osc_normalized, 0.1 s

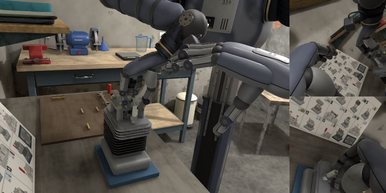R 527 9 1070, 4 -4 -100, 70 -71 6, 7, tips 14 31 124, 16 62 125, 7 44 71, -10 41 62, -21 39 58. L 594 196 1166, 3 -65 -76, -4 76 -65, 96, tips 15 12 123, 21 -106 124, 4 -107 125, -13 -107 121, -28 -103 103. Base. Camera 895 335 1286, -72 -58 -36, -65 76 7

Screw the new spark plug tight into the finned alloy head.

[0.002, 0.002, 0.000, 0.000, 0.000, 0.062, 0.87, 0.000, 0.000, 0.000, 0.000, 0.000, 0.000, 0.000, 0.000, 0.000, 0.000, 0.000, 0.000, -0.002, 0.001, 0.006, 0.000, 0.000, 0.000, 0.000, 0.000, 0.000, -1.00, 0.000, 0.000, 0.000, 0.000, 0.000, 0.000, 0.000, 0.000, 0.000, 0.000, 0.000, 0.000, 0.000, 0.000, 0.000, 0.000, 0.000, 0.000]
